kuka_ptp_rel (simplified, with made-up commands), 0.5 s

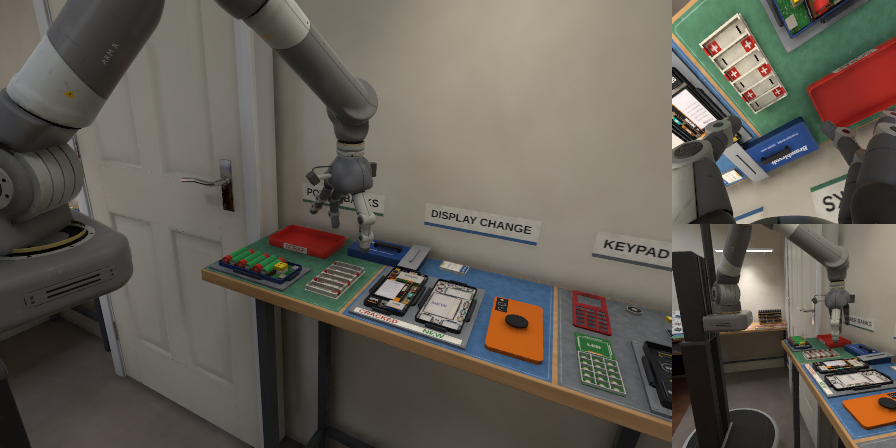R joints 54 34 36 101 -37 59 -91, 570 -235 89, 6 3 -100, 42 91 6, 109, tips 0 -71 176, 30 123 159, 0 61 178, -30 124 157. Torso joints 761. Base. Camera -101 -705 406, 75 56 -35, 61 -79 2

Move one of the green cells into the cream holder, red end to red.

PTP_REL {A1 -5.82, A2 -14.16, A3 -2.21, A4 20.76, A5 10.22, A6 -12.12, A7 35.23}
GRIP(81.2)
SET_thumb({thumb_x 0.0, thumb_y 12.2, thumb_z 0.2})
SET_middle({middle_x 0.0, middle_y -9.3, middle_z 0.0})
